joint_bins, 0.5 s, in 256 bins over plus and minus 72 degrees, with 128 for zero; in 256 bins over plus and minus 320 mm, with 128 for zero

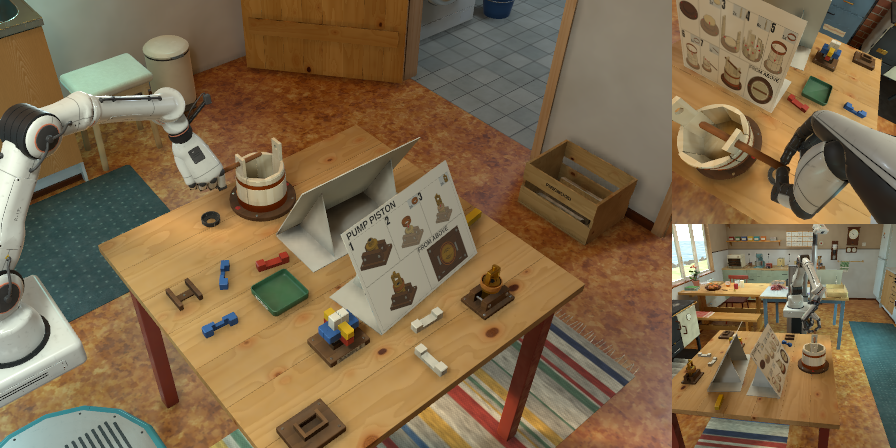R joints -20 33 84 -37 66 106, 722 205 171, 24 42 -88, 5 -91 -42, 0, tips 25 50 156, 26 78 157, 9 64 89, -15 61 79, -31 59 72. Torso joints 535. Base. Camera 7 -1276 1464, 46 58 -68, 78 -62 0

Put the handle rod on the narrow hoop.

130 139 111 127 135 121 0 128 128 128 128 128 128 128 128 128 128 128 128 128 128 128 128 128 128 128
